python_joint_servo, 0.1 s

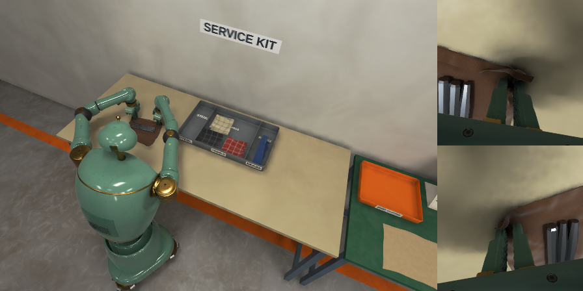R joints 112 -18 -90 26 135 -102 -22, 641 111 15, -3 24 -97, -99 -13 0, 9. L joints 109 44 -84 83 130 -118 -4, 621 277 13, 0 -2 -100, 99 13 0, 10. Torso joints 149. Base. Camera -350 -621 1287, 60 17 -78, 36 -93 7
right.servo_j([1.962, -0.314, -1.576, 0.456, 2.365, -1.775, -0.387])
right.gripper.move(0.009)
left.servo_j([1.901, 0.768, -1.459, 1.442, 2.265, -2.053, -0.078])
left.gripper.move(0.010)
torso.move(0.149)
base.move(0.000, 0.000, 0.000)

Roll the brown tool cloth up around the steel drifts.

right.servo_j([1.959, -0.333, -1.573, 0.416, 2.365, -1.781, -0.405])
right.gripper.move(0.006)
left.servo_j([1.896, 0.761, -1.457, 1.427, 2.258, -2.050, -0.088])
left.gripper.move(0.007)
